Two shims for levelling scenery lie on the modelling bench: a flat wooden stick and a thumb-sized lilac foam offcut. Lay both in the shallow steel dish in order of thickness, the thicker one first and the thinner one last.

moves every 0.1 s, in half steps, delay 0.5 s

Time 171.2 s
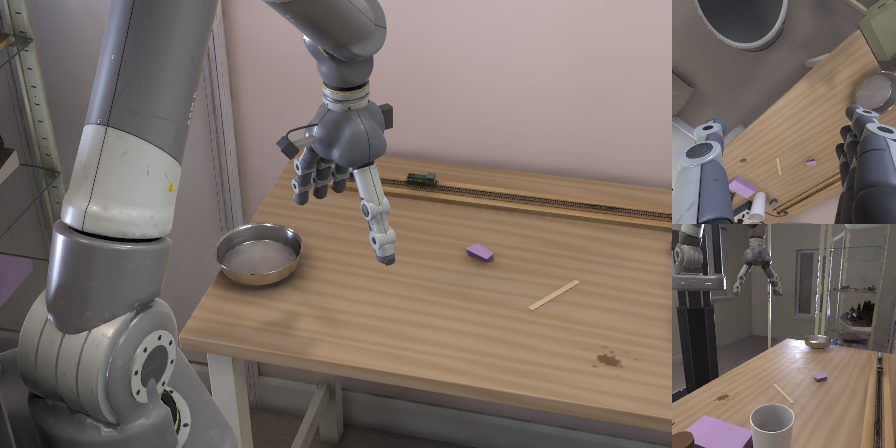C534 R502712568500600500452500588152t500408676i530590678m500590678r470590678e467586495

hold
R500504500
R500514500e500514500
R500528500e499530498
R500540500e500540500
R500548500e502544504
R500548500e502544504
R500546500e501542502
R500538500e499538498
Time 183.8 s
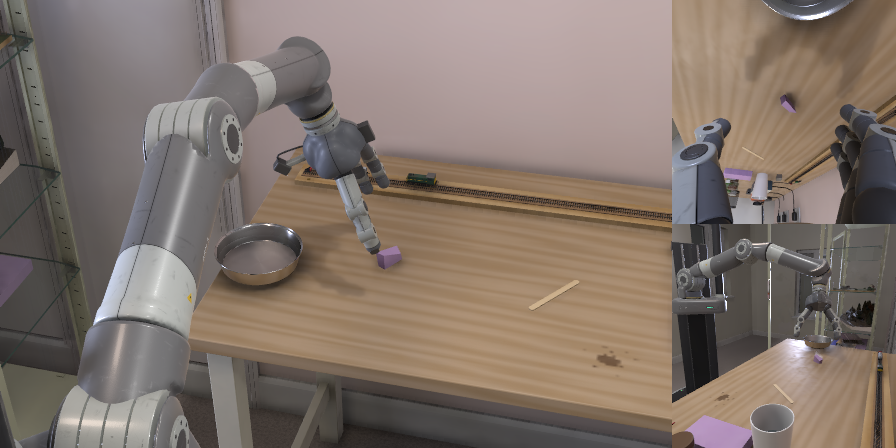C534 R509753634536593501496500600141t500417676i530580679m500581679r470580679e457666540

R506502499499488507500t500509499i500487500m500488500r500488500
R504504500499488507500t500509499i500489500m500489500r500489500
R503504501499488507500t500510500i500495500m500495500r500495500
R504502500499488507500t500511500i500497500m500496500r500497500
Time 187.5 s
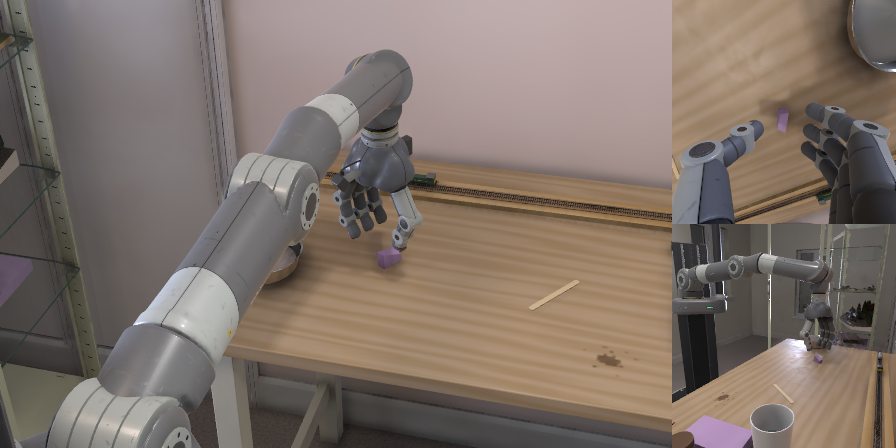C534 R515764634501600503434499575051t500461676i530535678m500535678r470535678e479687540

R500522500t500502500i500499500m500499500r500499500
R500520500502502499500t500504499i500498499m500498499r500498499
R500520500t500501500i500499500m500499500r500499500
R500516500t500503499i500498500m500498500r500498500
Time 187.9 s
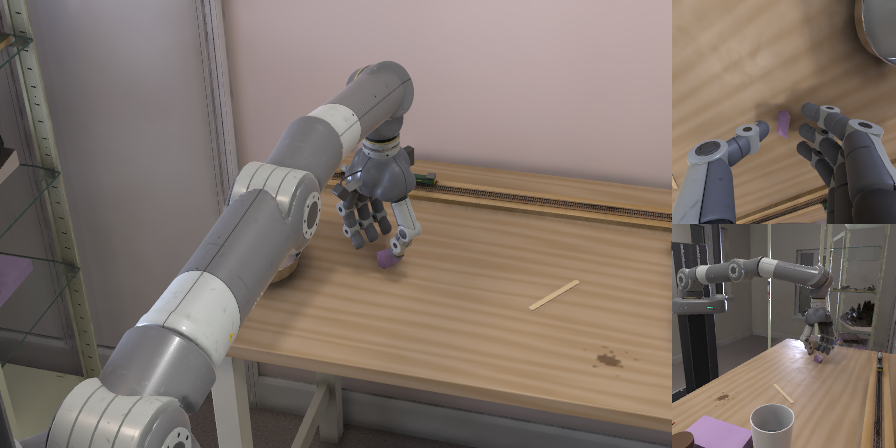C534 R516769634502600503436499577037t500469676i530529678m500529678r470529678e479691541

hold
Rt500500501i500500501m500500501r500500501
Rt500499501i500501500m500501500r500501500
hold
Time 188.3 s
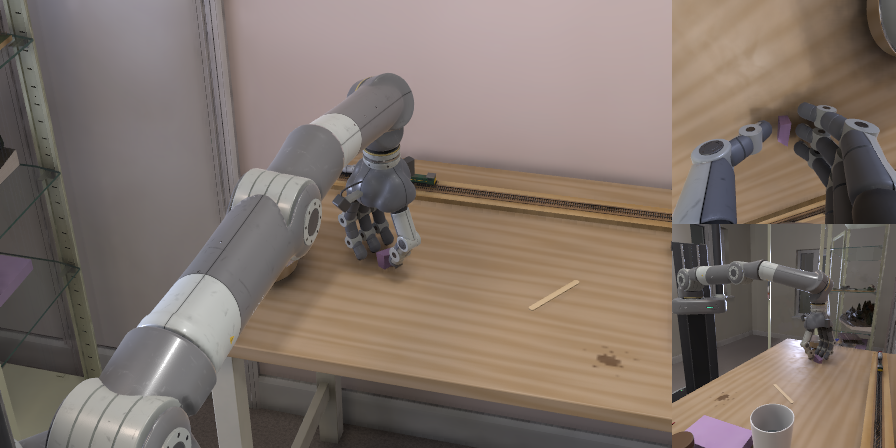C534 R516774634502600503437498578030t500473675i530526678m500526678r470526678e479692541

hold
hold
Rt500504500i500496500m500496500r500496500
Rt500505500
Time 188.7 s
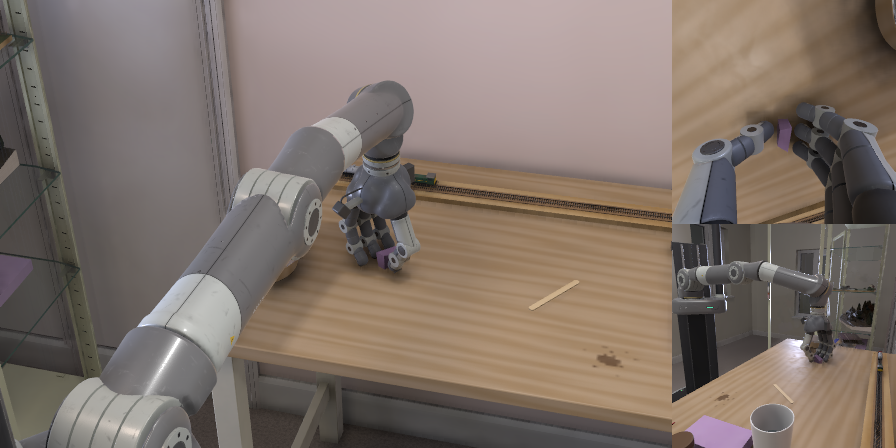C534 R516776634502600504437498578028t500474675i530525678m500525678r470525678e479692541

Rt500505500i500496500m500496500r500496500
Rt500505500i500496500m500495500r500496500
Rt500505500i500496500r500496500
Rt500505500i500496500m500495500r500496500
Rt500505500i500496500m500495500r500496500
Rt500505500i500496500m500495500r500496500
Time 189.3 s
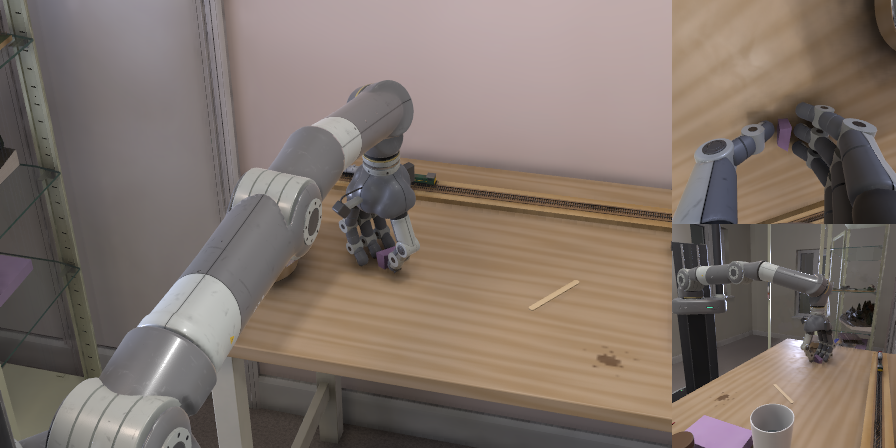C534 R516776634502600504437498578024t500475676i530523678m500523678r470523678e479692541

Rt500499500i500495500m500501500r500495500
Ri500495500r500499500
Rt500499499i500495500r500501500
Ri500495500
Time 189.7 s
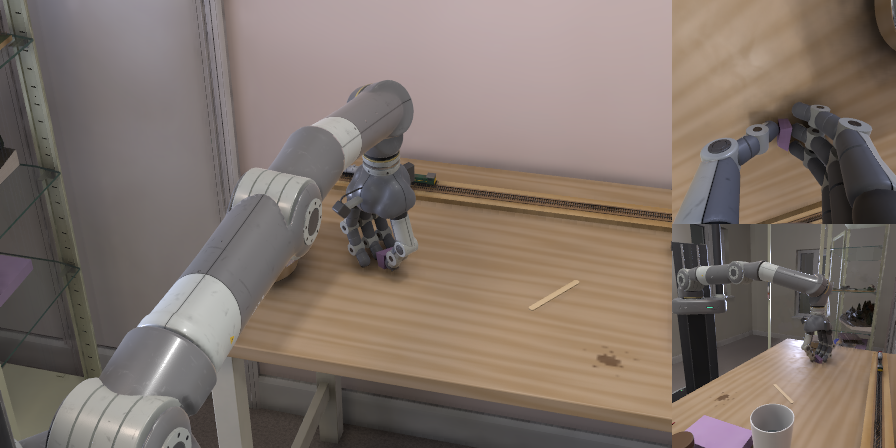C534 R516776634502600504437498578013t500482676i530518678m500517678r470518678e479692541

Ri500495500
Rt500502499i500500499m500498499r500498499
Rt500504499i500501499m500497499r500497499
Rt500504500i500499500m500495500r500495500
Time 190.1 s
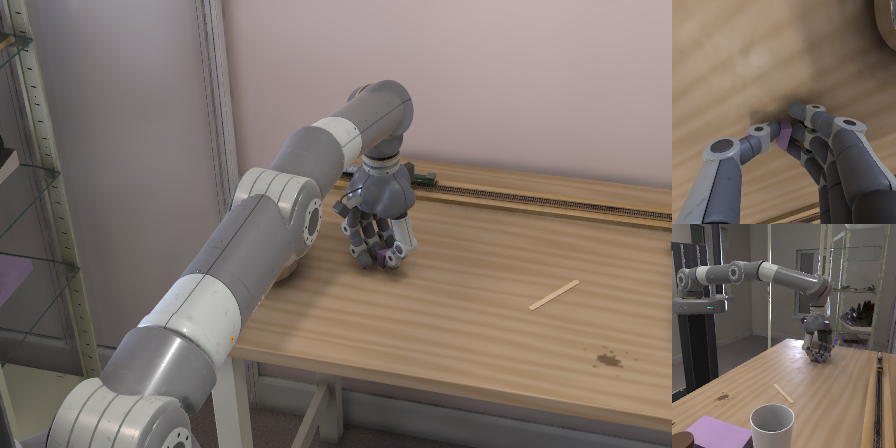C534 R516776634502600504437498578013t500481676i530512678m500518678r470515678e479692541

Rt500499500m500501500
Rt500499500i500502501m500499500r500501500
Rt500503499i500501500m500498499r500501500
R500496500r500500499
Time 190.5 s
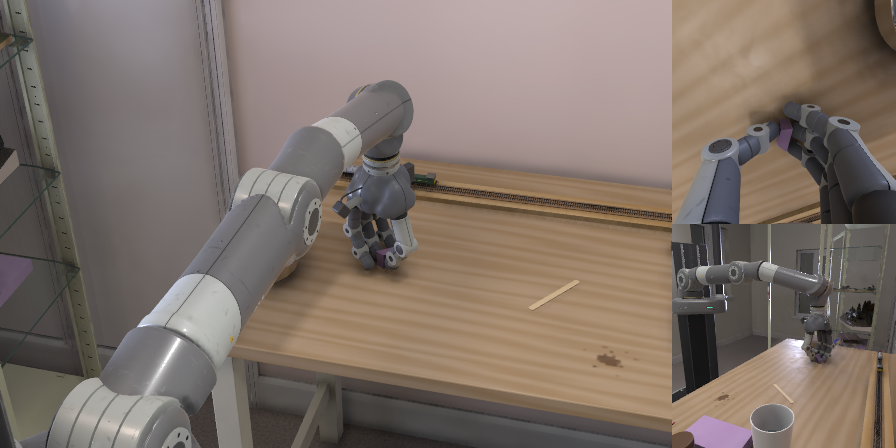C534 R516776634502600504437498578012t500482675i530508677m500518678r470515678e479692541

R500478500500498500500t500504499i500499499
R494456501498496501500m500497499
R473442500496486502500
R452442501495476503500
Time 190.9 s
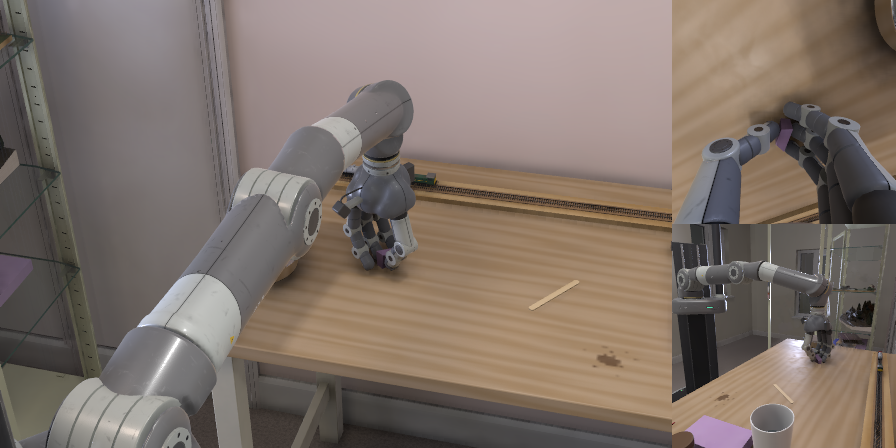C534 R516776634502600504437498578012t500482676i530509678m500517678r470513678e479692541

R436446502495472503500
R430458502496470500500
R426470502497468499500
R419480501498468501500
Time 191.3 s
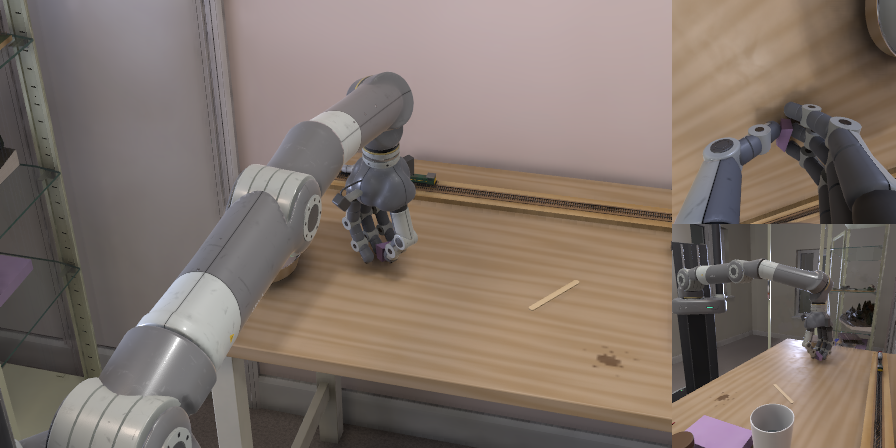C534 R515771635502600503436498577010t500484675i530508677m500517678r470513677e479691541

R417488502498468501500
R418492504500468500500
R419496503501470502500
R423500501501472502500
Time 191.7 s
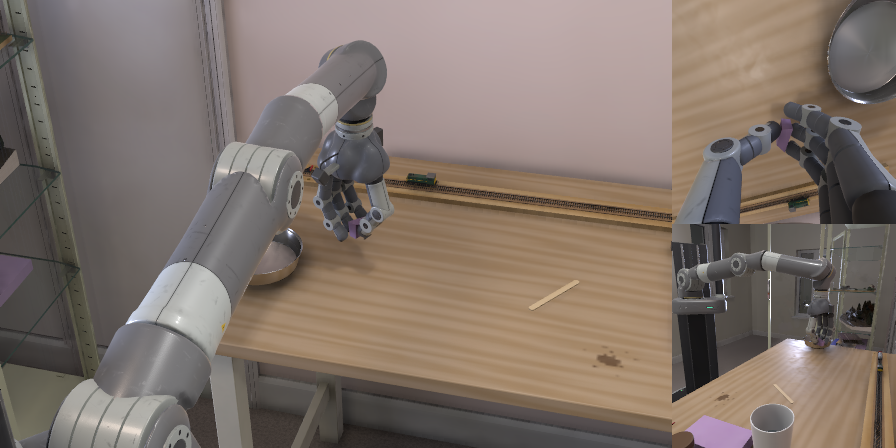C534 R503760635500600500422500562010t500484675i530508677m500517678r470513677e473681541

R436510502500480500500
R450514502500490500500
R474510501
R493502499
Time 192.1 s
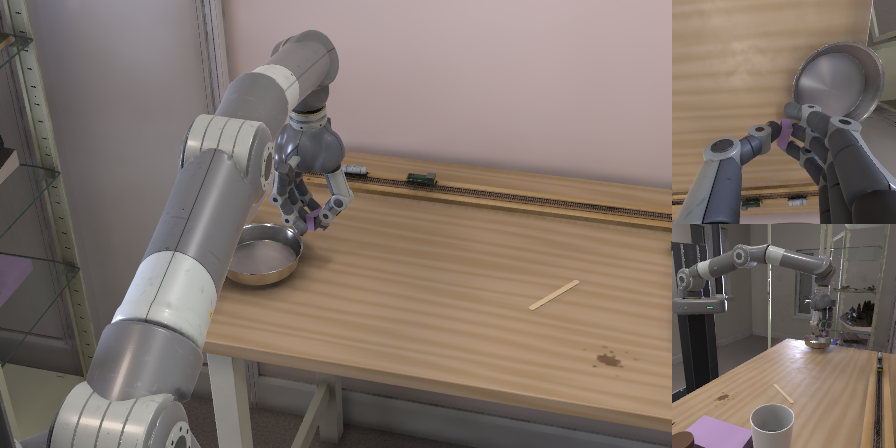C534 R484757636501600500409501540010t500484675i530508677m500517678r470513677e465672541

hold
hold
hold
R498522505
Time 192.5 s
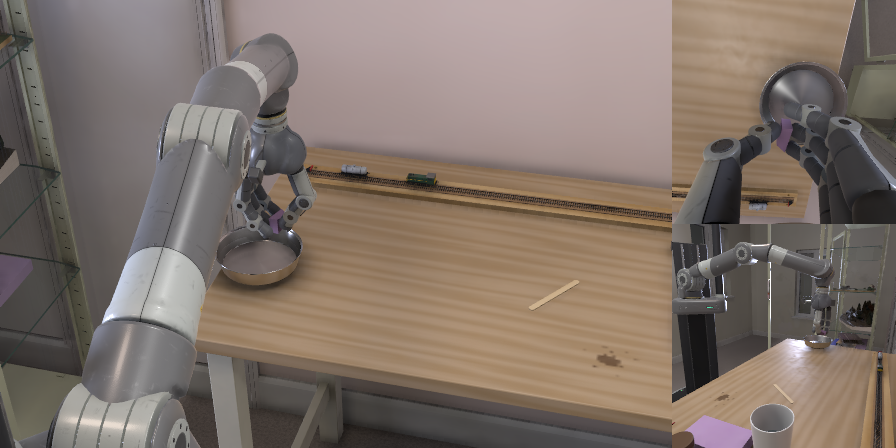C534 R469759637500600500403500526010t500484675i530508677m500517678r470513677e459668541

R495544509t500501500
R497554508
R499546503
R499536498
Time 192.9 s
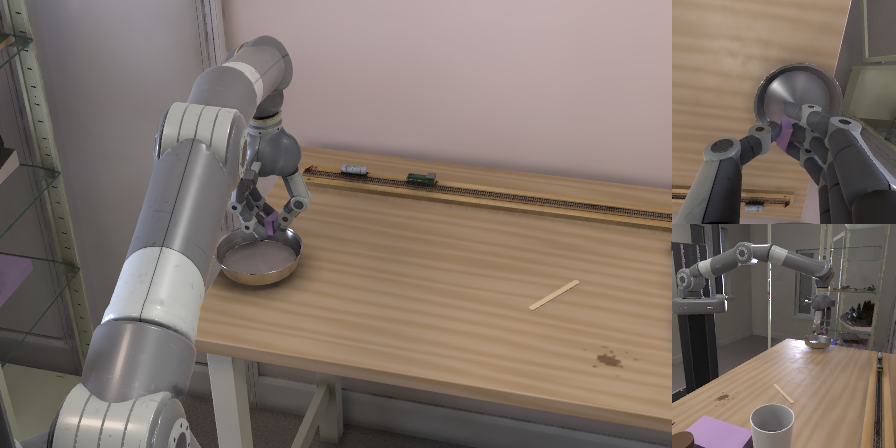C534 R469759637500600500403500526010t500484675i530508677m500517678r470513677e459668541

R500526500
R500514500
R500504500
hold
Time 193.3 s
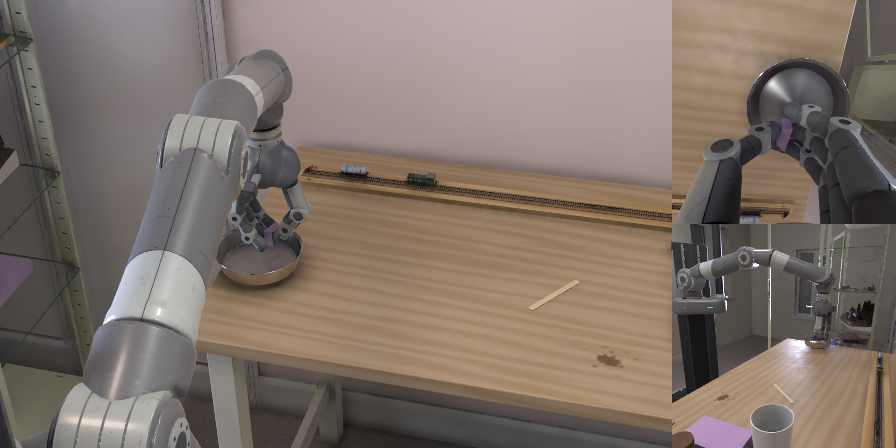C534 R468768639500600500403500526010t500483676i530508677m500517678r470513677e459675543

hold
Rt500501500m500499500
Rt500500499m500500501
Rt500498500i500502500m500502500r500502500
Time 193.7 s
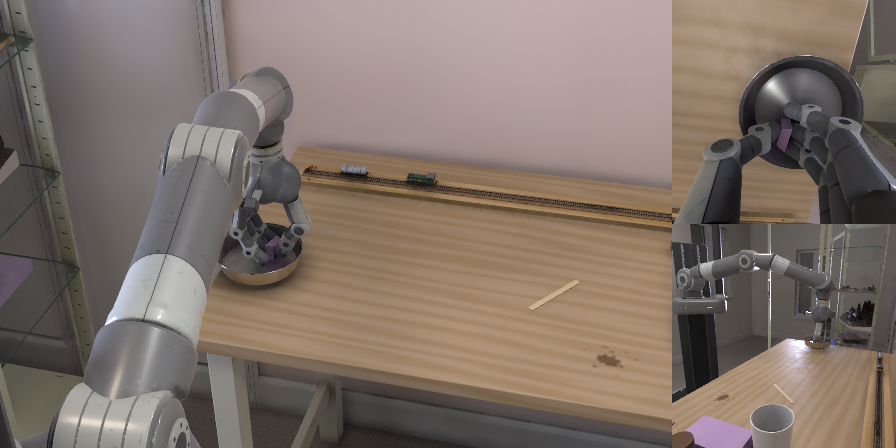C534 R468773638500600500403500526010t500483676i530508677m500517678r470513677e459677544

Rt500497500i500503500m500503499r500503500
Rt500496500i500505500m500504499r500505500
Rt500496500i500508500r500505500
Ri500508500m500501500
Ri500507501r500503501
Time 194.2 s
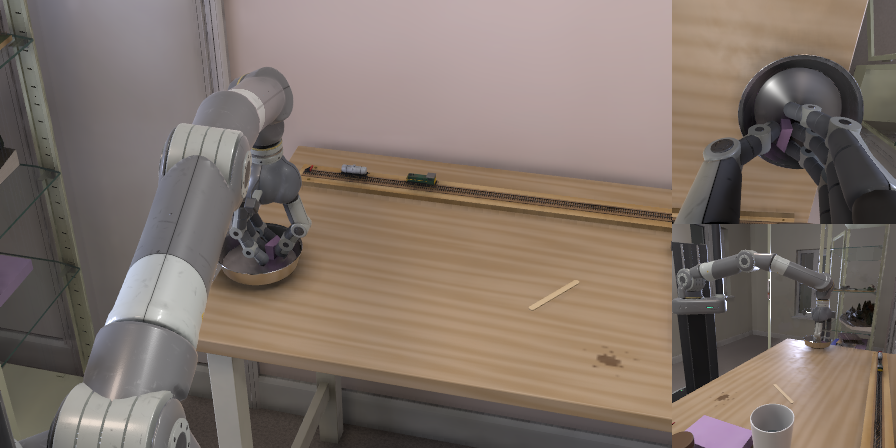C534 R468773639500600500403500526011t500483676i530508677m500518679r470513677e459677544

R500490500m500499500
R500470500
R500448500
R501434497
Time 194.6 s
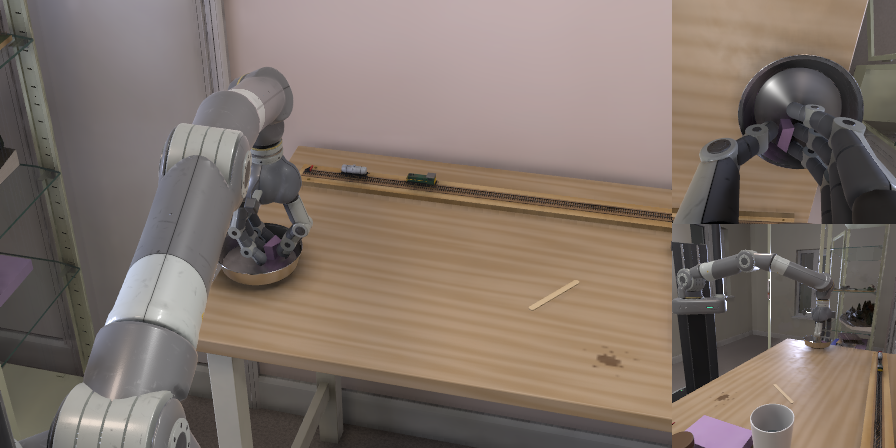C534 R468773639500600500403500526018t500479676i530513677m500521678r470517677e459677544

R502430499
R500436500
R500456500
R499482498
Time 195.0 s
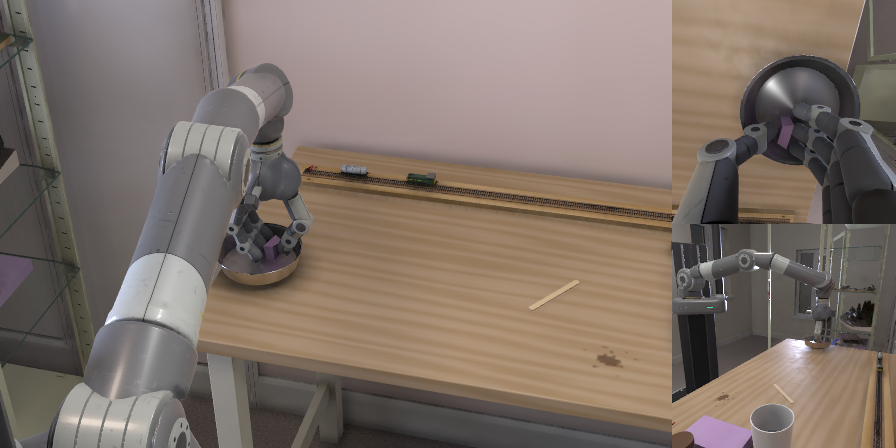C534 R468768639500600500403500526019t500478676i530520678m500520678r470520678e458674543

R499496498
hold
R500500500
hold
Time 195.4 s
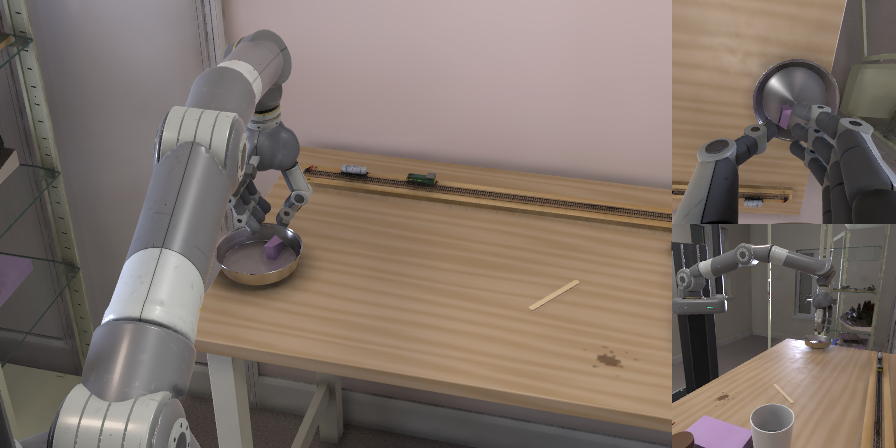C534 R468754639500600500403500526019t500478676i530520678m500520678r470520678e458669541

hold
hold
Rt500496502i500506502m500503502r500506502
Rt500480507i500522505m500520506r500522505
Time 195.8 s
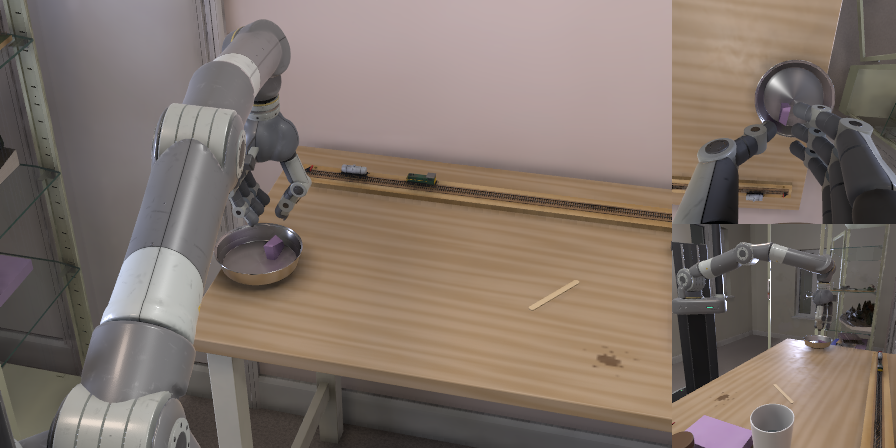C534 R468753638500600500403500526019t500478676i530520678m500520678r470520678e458669541

Rt500460507i500570499m500544506r500570499
Rt500443501i500581488m500554500r500581488
Rt500450495i500567480m500549494r500566480
Rt500466492
Rt500482494i500516489r500516489
Rt500490496i500512491r500513491
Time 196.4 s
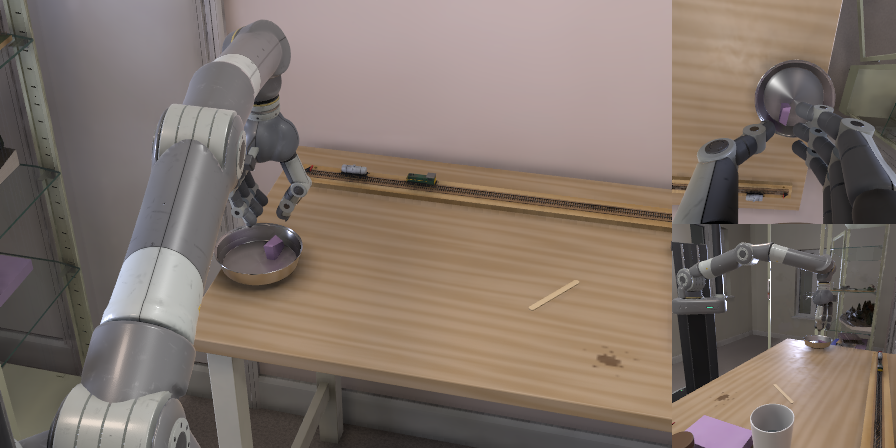C534 R468753638500600500403500526031t500472678i530528680m500526681r470528681e458669541

Rt500495498i500509493
R510496497t500506499i500506495m500493499r500507495
R525492492t500512500m500489500
R540490490502502499500t500512500m500489500
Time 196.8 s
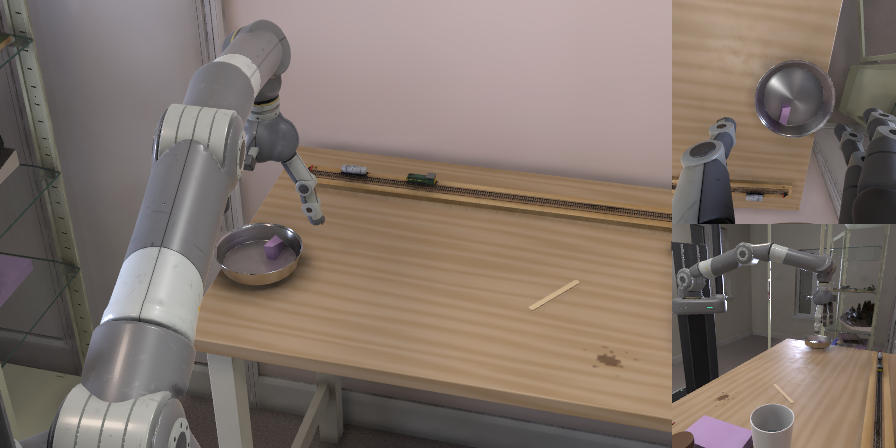C534 R468753638500600500403500526151t500414678i530613666m500588679r470613666e458669541

R545492487t500509500m500489500
R547496486502504499500t500507499m500489499
R548496488502506499500t500506499m500490499
R548496488502506499500t500506500m500489500
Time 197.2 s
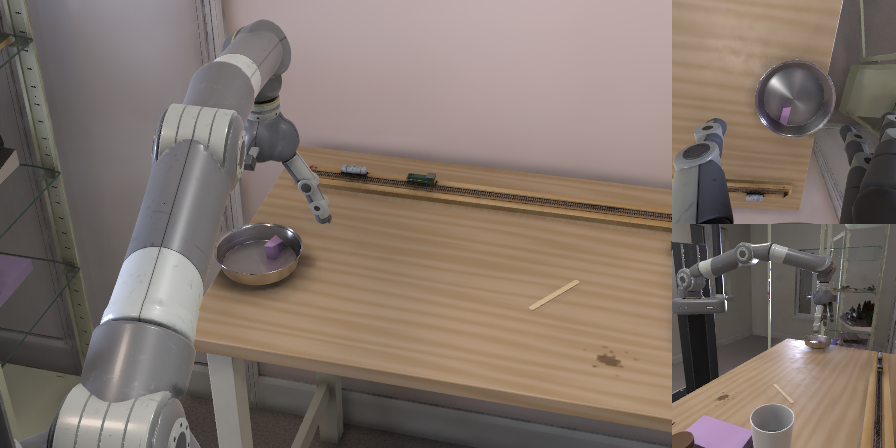C534 R469753638500600500403500526152t500410676i530623658m500588679r470624658e458669541

R546496489504506498500t500507500m500488500
R545498487504508498500t500508500m500487500
R545496487502508499500t500509500m500488500
R547498486502508499500t500509500m500488498
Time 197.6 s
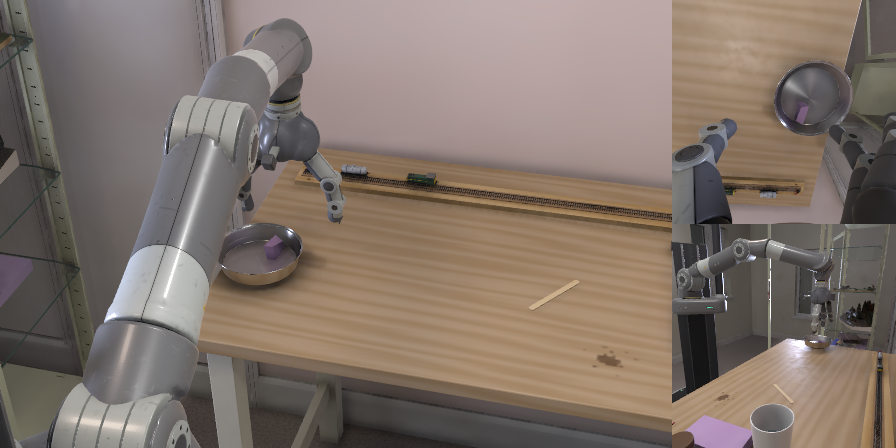C534 R480751635501600501404500528122t500425676i530624657m500570678r470623658e464664538

R546498489503508501500t500509500m500488493
R547498486502508499500t500509500m500488488
R547500486502508499500t500510500m500488485
R545500487504508498500t500510500m500489489
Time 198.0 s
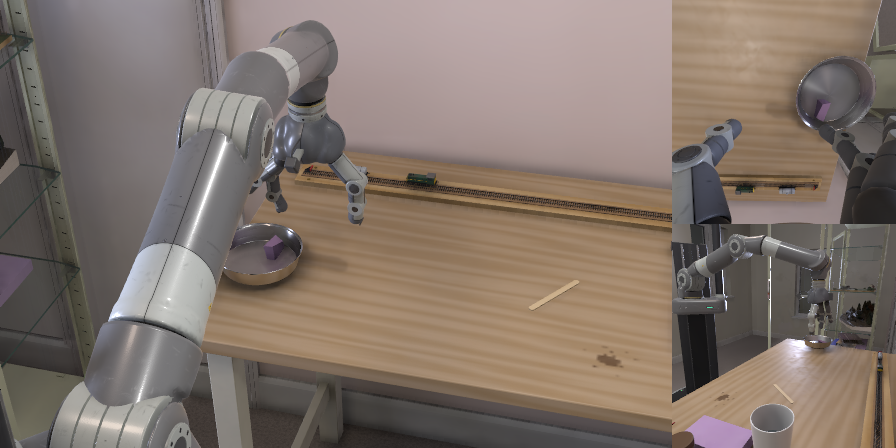C534 R490750633502600504406500534100t500432676i530624657m500555678r470623659e469661536

R546500489504508498500t500509497m500490494
R545500487502508499500t500511490m500491498
R545502487502508499500t500512486m500495500
R545502487502508499500t500512485m500495500
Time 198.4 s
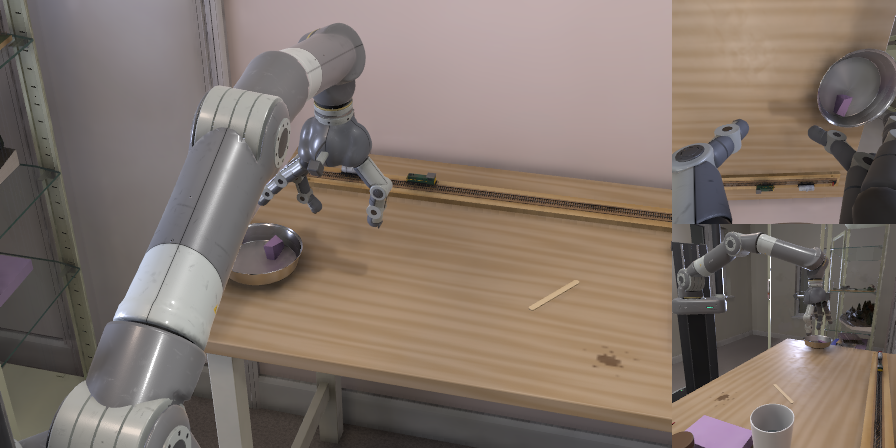C534 R500750630502600505408500539073t500442676i530624657m500539668r470623659e473660533

R547502486502508499500t500511490m500495500
R546502489502508499500t500508495
R546502489503508496500t500506499
R545502487503508496500t500505500
